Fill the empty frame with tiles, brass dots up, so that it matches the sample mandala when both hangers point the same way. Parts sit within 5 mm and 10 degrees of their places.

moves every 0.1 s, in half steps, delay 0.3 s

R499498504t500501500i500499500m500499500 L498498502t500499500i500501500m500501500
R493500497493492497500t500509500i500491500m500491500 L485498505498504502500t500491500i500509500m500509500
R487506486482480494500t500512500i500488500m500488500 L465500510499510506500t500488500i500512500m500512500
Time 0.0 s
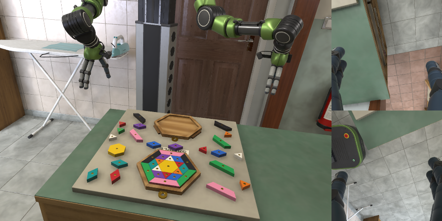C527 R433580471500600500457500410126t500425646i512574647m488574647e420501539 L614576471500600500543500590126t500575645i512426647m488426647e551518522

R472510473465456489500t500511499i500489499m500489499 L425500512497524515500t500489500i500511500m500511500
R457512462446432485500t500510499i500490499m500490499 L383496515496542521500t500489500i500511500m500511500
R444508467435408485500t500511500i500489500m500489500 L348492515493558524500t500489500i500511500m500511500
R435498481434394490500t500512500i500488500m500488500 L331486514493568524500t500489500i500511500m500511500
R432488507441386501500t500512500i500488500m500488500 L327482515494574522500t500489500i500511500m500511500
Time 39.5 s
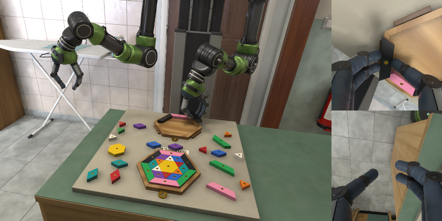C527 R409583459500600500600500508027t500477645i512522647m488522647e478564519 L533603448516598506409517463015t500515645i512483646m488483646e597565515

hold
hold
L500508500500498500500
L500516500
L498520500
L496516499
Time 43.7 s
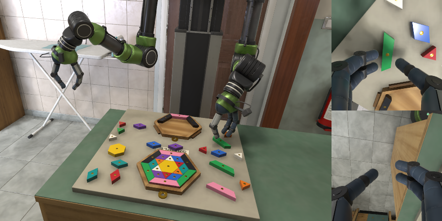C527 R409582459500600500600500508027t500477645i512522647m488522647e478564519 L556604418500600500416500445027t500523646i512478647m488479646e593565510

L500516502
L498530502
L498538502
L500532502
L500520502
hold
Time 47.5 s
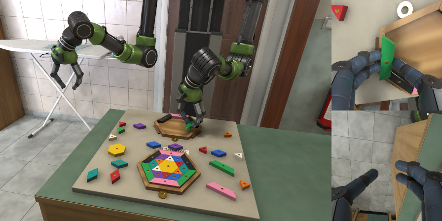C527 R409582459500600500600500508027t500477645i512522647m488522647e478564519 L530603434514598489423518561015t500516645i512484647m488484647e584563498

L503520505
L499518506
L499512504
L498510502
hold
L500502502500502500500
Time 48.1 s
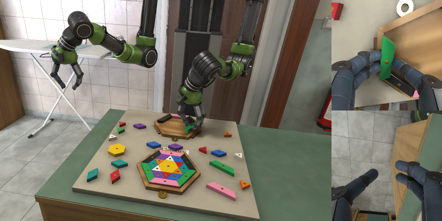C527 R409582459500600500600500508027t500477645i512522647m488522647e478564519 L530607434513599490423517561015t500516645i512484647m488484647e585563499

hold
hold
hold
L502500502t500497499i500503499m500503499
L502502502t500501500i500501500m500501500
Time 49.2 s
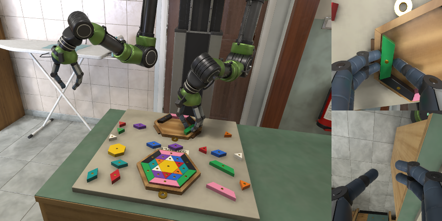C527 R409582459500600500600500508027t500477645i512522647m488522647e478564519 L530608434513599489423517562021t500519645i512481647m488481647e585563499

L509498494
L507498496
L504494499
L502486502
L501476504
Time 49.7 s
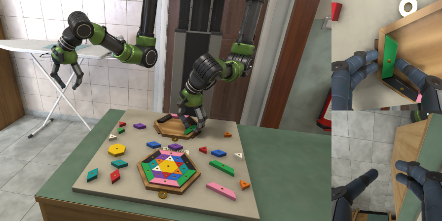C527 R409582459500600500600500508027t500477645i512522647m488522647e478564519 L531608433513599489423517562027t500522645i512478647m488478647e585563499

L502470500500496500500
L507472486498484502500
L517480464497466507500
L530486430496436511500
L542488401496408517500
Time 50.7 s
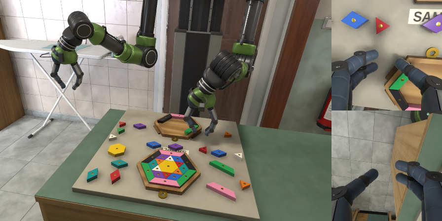C527 R409582459500600500600500508027t500477645i512522647m488522647e478564519 L539602414508600495400508504027t500522645i512478647m488478647e586563493

L548510383501390512500
L537510408500412508500
L527508435499438506500
L515504464498466502500
hold
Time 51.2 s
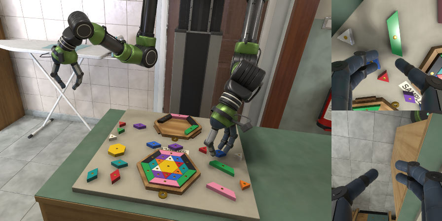C527 R409582459500600500600500508027t500477645i512522647m488522647e478564520 L549603389501600500427501432027t500522645i512478647m488478647e585560483

hold
hold
L502500502500500500500
hold
L500508502
L498524502
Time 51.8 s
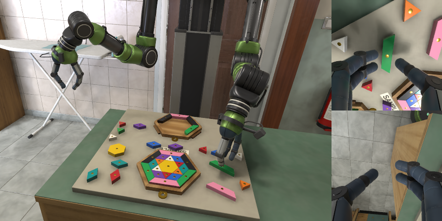C527 R409582459500600500600500508027t500477645i512522647m488522647e478564520 L550604384500600500438500422027t500522645i512478647m488478647e585559481

L498534502
L498534502
L500524502
hold
hold
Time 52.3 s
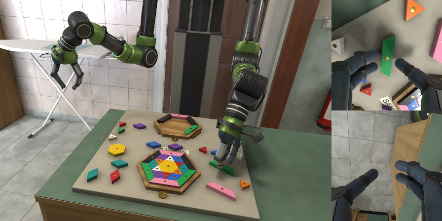C527 R409582459500600500600500508027t500477645i512522647m488522647e478564520 L550609384500600500438500422027t500522645i512478647m488478647e585559481

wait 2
Lt500495500i500505500m500506500
hold
Lt500495500i500506500m500506500
Lt500495500i500506500m500506500
Lt500499500i500506500m500501500
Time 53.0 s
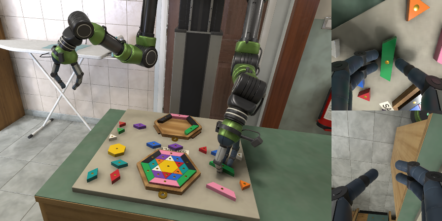C527 R409582459500600500600500508027t500477645i512522647m488522647e478564520 L550610384500600500438500422025t500521645i512479647m488479647e585559481

Lt500498499i500502499m500503499
Lt500494498i500504498m500505498
Lt500492497m500506498
L500494502i500505498
L500486502m500506498
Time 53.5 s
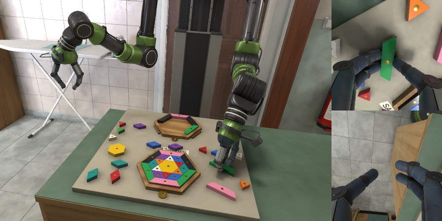C527 R409582459500600500600500508027t500477645i512522647m488522647e478564520 L550610384500600500438500422016t500518646i512484647m488484647e585559481

L502474502i500506498
L502462502
L494460511500504500500
L478468529498508502500
L450480562499516504500
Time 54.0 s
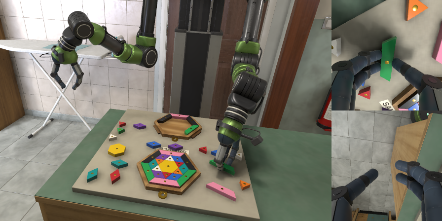C527 R409582459500600500600500508027t500477645i512522647m488522647e478564520 L550609384500600500438500422015t500517645i512484647m488484647e585559481

L421484597496526509500
L397486627494534511500
L385486642492538512500
L380492647492540512500
L380498645493540514500
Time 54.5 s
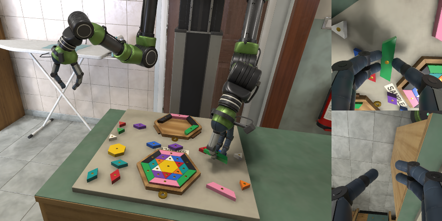C527 R409582459500600500600500508027t500477645i512522647m488522647e478564520 L544603392498600499432498427015t500517645i512484647m488484647e585561486

L383506642493540514500
L387508637493538514500
L403510619492534510500
L427508589493524508500
L455508557495516505500
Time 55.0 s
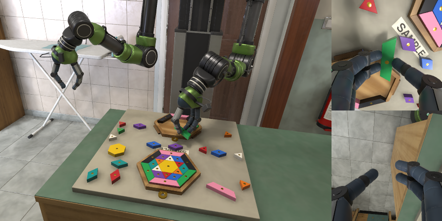C527 R409582459500600500600500508027t500477645i512522647m488522647e478564519 L519602420489599495415488448015t500517645i512484647m488484647e588564503

L478504529499508504500
hold
hold
hold
L502506502
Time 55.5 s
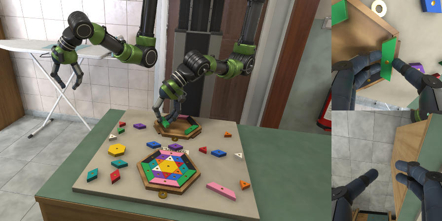C527 R409582459500600500600500508027t500477645i512522647m488522647e478564519 L505603438483598493409482464015t500517645i512484647m488484647e591565509

L502514502
L504516501498500502500
L507516503
L507512503
L507510503
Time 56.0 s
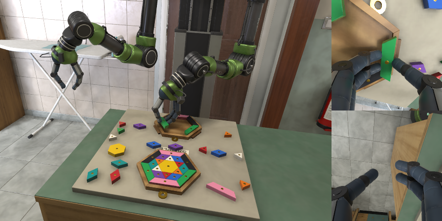C527 R409582459500600500600500508027t500477645i512522647m488522647e478564519 L505605438482598493409481464015t500517645i512484647m488484647e591565509

hold
hold
hold
L500500502t500495498i500504498m500505498
L500502502t500498500i500502500m500502500
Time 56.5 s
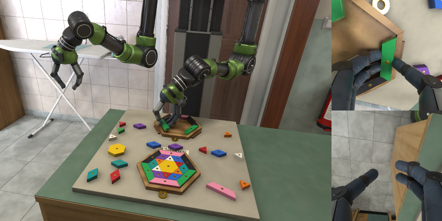C527 R409582459500600500600500508027t500477645i512522647m488522647e478564519 L505607438482598493409480464015t500517645i512484647m488484647e592565510

Lt500501500i500499500m500499500
Lt500502500i500498500m500498500
L500500500t500503500i500497500m500496500
L498498500t500504500i500496500m500496500
L494498499i500496500m500496500
L491498498
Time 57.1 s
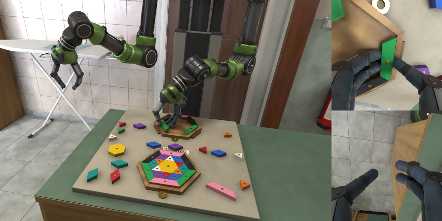C527 R409582459500600500600500508027t500477645i512522647m488522647e478564519 L505608438482598493409480464018t500518646i512483647m488483647e592565510

L491500498
L496498499
L500492500
L502486502
L504476501
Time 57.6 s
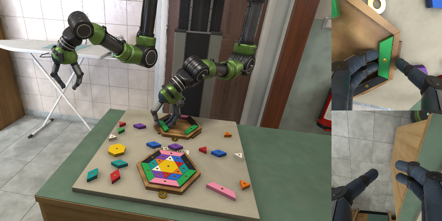C527 R409582459500600500600500508027t500477645i512522647m488522647e478564519 L504608438482598493409480464027t500522646i512478647m488478647e591565509

L506472499500498500500
L513474483502496498500
L523480462503490497500
L541488424505482497500
L559490393507474494500
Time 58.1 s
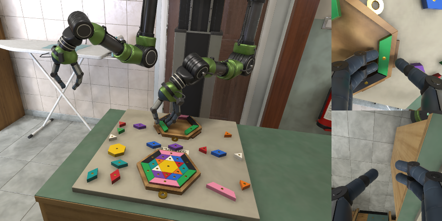C527 R409582459500600500600500508027t500477645i512522647m488522647e478564519 L504604437482598493409480464027t500522646i512478647m488478647e590565508

L572492370507470492500
L577490363509468492500
L578492358507468492500
L578494360506468490500
L578498360506466490500
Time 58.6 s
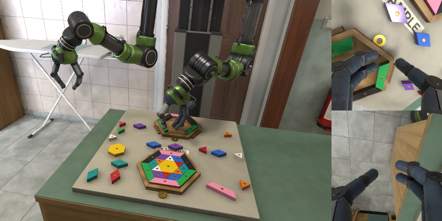C527 R409582459500600500600500508027t500477645i512522647m488522647e478564519 L513602419486599495415485450027t500522646i512478647m488478647e585563499

L578502360506466490500
L578504360504466491500
L578508360504468491500
L575508365504468491500
L569508375502470491500
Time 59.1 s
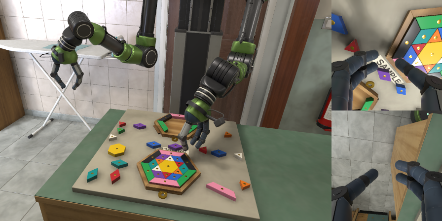C527 R409582459500600500600500508027t500477645i512522647m488522647e478564520 L529602390492600498428493431027t500522646i512478647m488478647e580558479

L556506402500476492500
L539504432499484494500
L523502464
L509498486500496498500
hold
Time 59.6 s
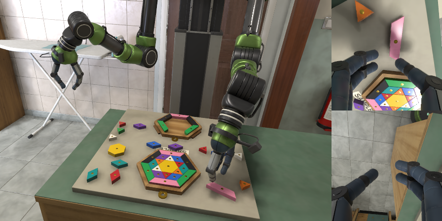C527 R409582459500600500600500508027t500477645i512522647m488522647e478564520 L543604364499600501443500418027t500522646i512478647m488478647e579548461

hold
hold
L500516500498500500500
L498532500
L498538502
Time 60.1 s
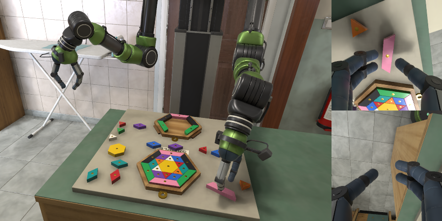C527 R409582459500600500600500508027t500477645i512522647m488522647e478564520 L545604361500600501446500416027t500522646i512478647m488478647e578547459

L500530502
L500518502
hold
hold
hold
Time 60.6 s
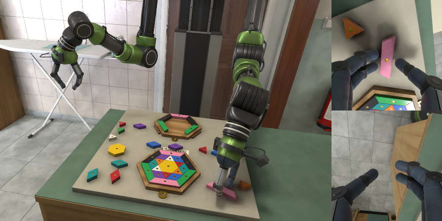C527 R409582459500600500600500508027t500477645i512522647m488522647e478564520 L544609361500600500446500416027t500522646i512478647m488478647e578547459

Lt500496500i500505500m500506500
Lt500495500i500506500
L502498502t500495500i500506499m500507499
Lt500495500i500506499m500507499
Lt500499500i500506500m500502500
Lt500497498i500502499m500503499
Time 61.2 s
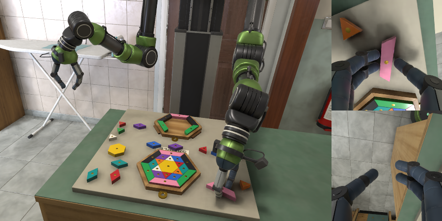C527 R409582459500600500600500508027t500477645i512522647m488522647e478564520 L544611361500600500446500416019t500519646i512483647m488483647e578547459

Lt500493497i500504498m500505498
Lt500492497
Li500505498m500505498
L500490502m500506498
L500480502
